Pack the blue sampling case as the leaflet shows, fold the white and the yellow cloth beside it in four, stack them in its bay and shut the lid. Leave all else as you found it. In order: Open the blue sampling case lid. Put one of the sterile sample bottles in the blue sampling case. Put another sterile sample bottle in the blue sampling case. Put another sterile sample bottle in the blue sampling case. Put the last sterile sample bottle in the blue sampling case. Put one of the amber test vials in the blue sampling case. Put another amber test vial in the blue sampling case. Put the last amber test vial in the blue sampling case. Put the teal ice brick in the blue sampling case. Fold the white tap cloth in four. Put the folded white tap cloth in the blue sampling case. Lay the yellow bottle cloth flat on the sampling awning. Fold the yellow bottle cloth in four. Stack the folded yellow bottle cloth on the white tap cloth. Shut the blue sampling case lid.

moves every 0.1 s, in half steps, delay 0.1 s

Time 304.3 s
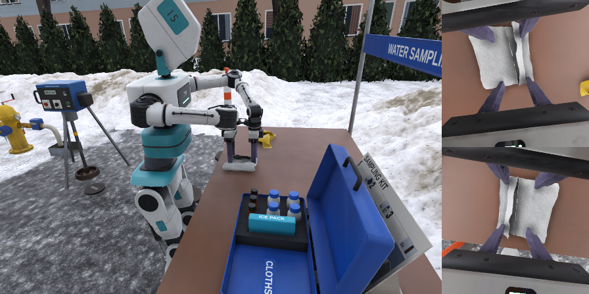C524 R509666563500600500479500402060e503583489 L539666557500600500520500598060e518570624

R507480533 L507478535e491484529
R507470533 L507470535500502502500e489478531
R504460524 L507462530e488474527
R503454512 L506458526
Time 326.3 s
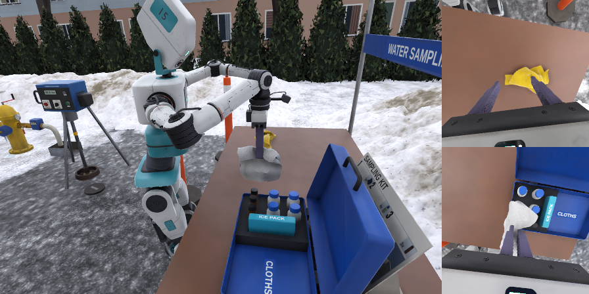C524 R532610459501600500481500402009e473567417 L554635616500600500491500600087e490558654

hold
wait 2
R500500496500504500500
R502500490500506500500
R502500486500508500500
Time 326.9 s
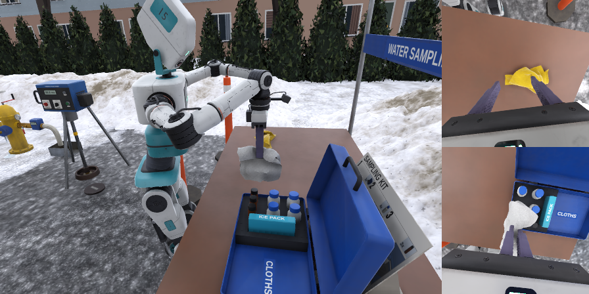C524 R532610458501600500480500402009e473567417 L555635616500600500491500600087e490558654

R503500483499512498500
R504500480501514497500
R504500478501516497500
R504500473499518498500
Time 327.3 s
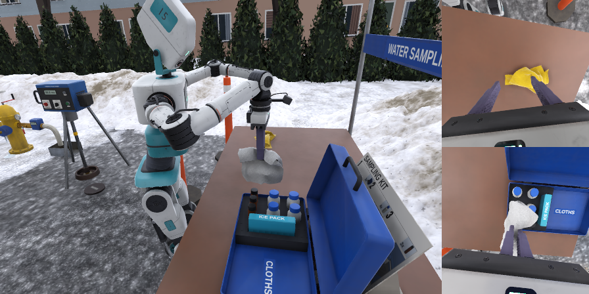C524 R532610455502600500472501404009e471568416 L554635616500600500491500600087e490558654

R505500470499520498500
R503500467499522498500
R504500464501524497500
R504500464501524497500
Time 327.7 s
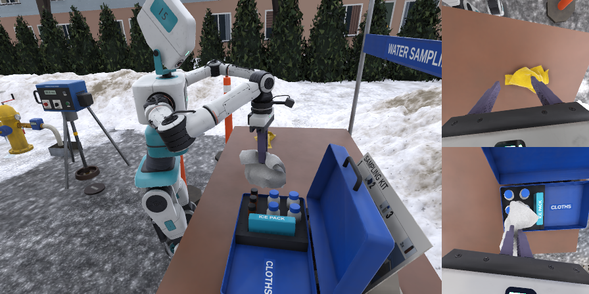C524 R533610448503600500457501409008e469568415 L555635616500600500491500600087e490558654

R504498464499524498500
R506498463499524498500
R505500462499524498500
R503500462501524497500
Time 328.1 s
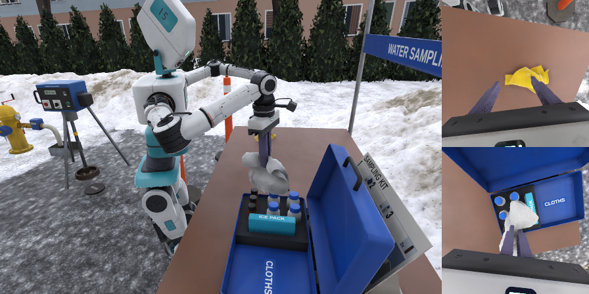C524 R534610441504600499443502418008e466569414 L554635616500600500491500600087e490558654

R503500462500526496500
R503500461498524496500
R503500461499524498500
R503500461501524497500
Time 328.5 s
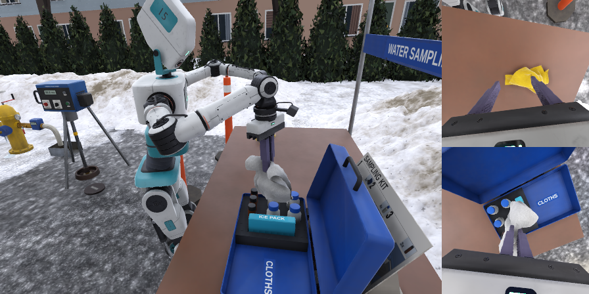C524 R535610431507600498427504432008e463569413 L554635616500600500491500600087e490558654

R503500461503524496500
R502502459502524495500
R501502457500524496500
R500502455501524497500
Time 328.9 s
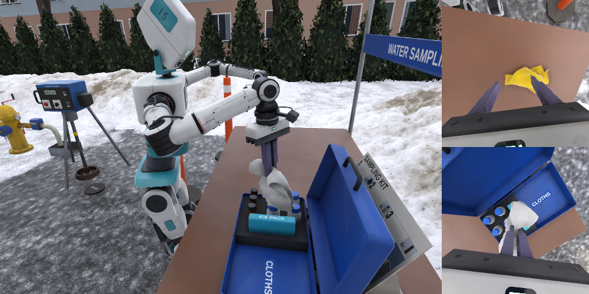C524 R536611422509600498416507447008e460570412 L554635616500600500491500600087e490558654

R501502457503524496500
R498504456502524495500
R498504456500524496500
R500504455500522496497
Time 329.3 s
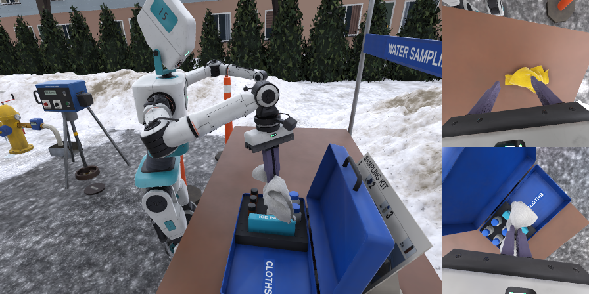C524 R536611413511599498407510464006e457570412 L555635616500600500491500600087e490558654

R502506454503524496500
R500506455503524496500
R501506457500524496505
R502508459500524496500
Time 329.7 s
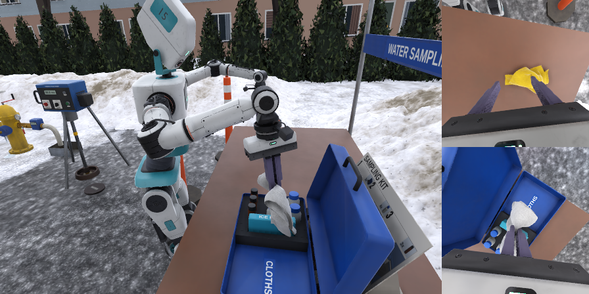C524 R536612403514599497403513481006e456571411 L555635616500600500491500600087e490558654

R502510459502524495505
R502510459503524496500
R504514460503524496500
R506530459500520496500
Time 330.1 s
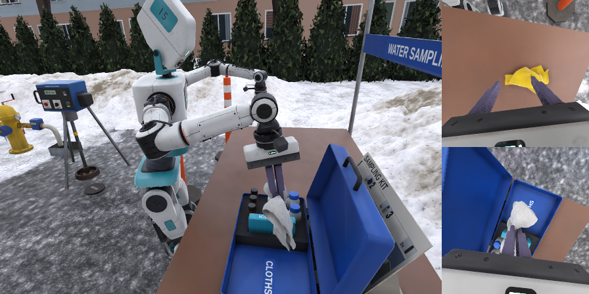C524 R536614393516599496401516500005e455571411 L554635616500600500491500600087e490558654

R508546458500518496500
R508556462502516495500
R510562470502512495500
R508562480500510496500
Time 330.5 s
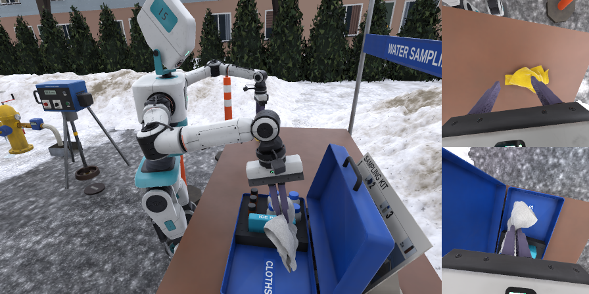C524 R538624385518598495403519514005e455572411 L554635616500600500491500600087e490558654

R505560488501508497500
R504554494
R504548498500502500500
R502542499
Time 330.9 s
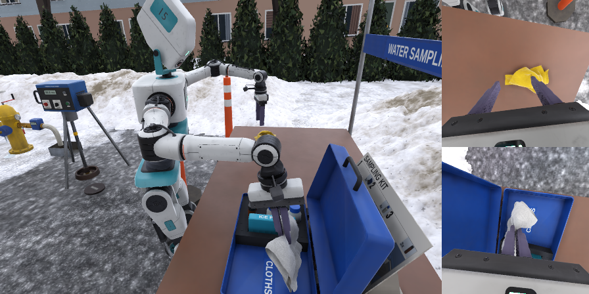C524 R539637381520598495404521520005e455573411 L554635616500600500491500600087e490558654

R502536499
R500528500
R500520500
R501510502
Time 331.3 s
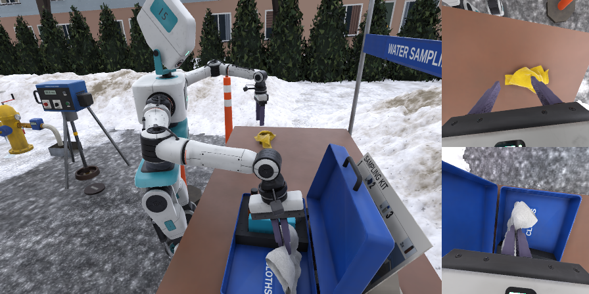C524 R539645381520598494404520520005e456574411 L554635616500600500491500600087e490558654

hold
R500500500
hold
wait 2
R493502504
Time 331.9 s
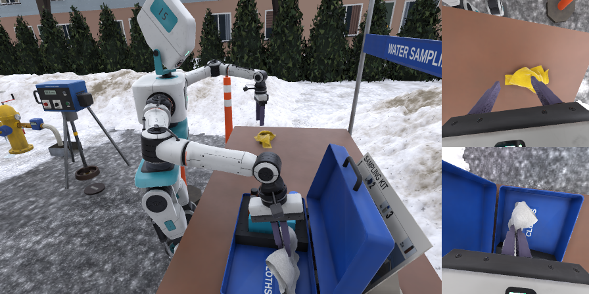C524 R539647381520598494404520520005e456574411 L554635616500600500491500600087e490558654

R485504505501500502500
R476510505503500505500
R470514506504500507500
R470516506503500505500
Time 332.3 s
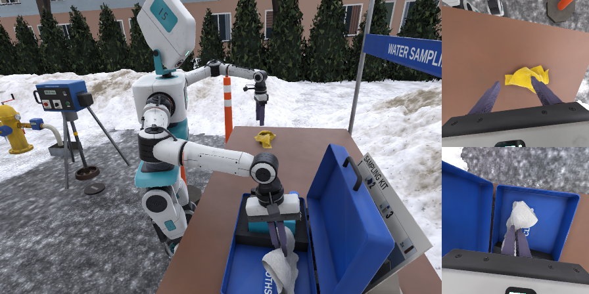C524 R536648382518598495404519520005e454574411 L554635616500600500491500600087e490558654

R470518506504500507500
R471520508504500507500
R472522507502500508500
R474524506502500508500
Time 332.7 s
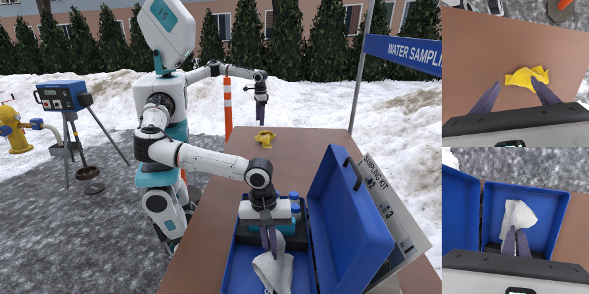C524 R530652384513599497403513520005e451574410 L554635616500600500491500600087e490558654

R476526505502500508500
R476526505502500508500
R478526505502500508500
R483522502503500505500
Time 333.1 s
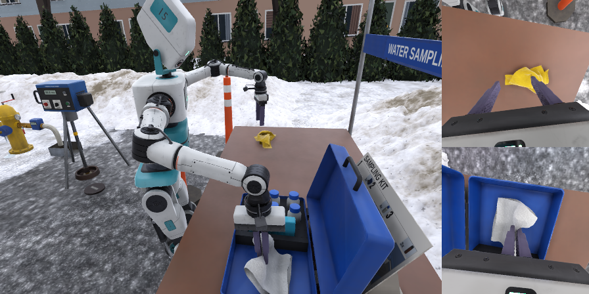C524 R525657385508600498402508520005e450574410 L554635616500600500491500600087e490558654

R490516503502500504500
R495508503
R498502501
hold
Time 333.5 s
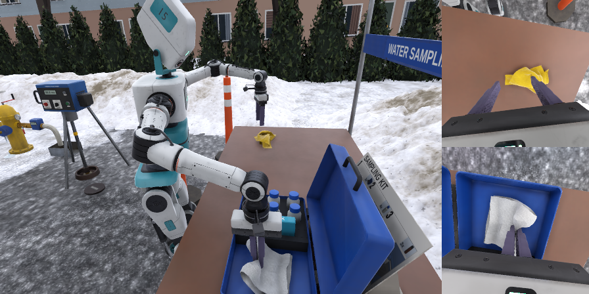C524 R521661386504600500402504520005e450574410 L554635616500600500491500600087e490558654

hold
R498506501501502502500
R497512499500502504500
R496514500501500506500
R496514500501500506500
